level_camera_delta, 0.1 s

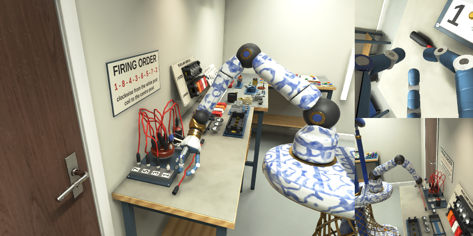R 9 553 803, -34 67 -66, 32 74 59, 29, tips 0 -22 147, 20 12 146, -20 11 147. Base. Camera 623, -1 37 93, 100 3 0

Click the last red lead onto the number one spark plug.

R498503496502500500499t500500500i500500500m501500500 B500500500
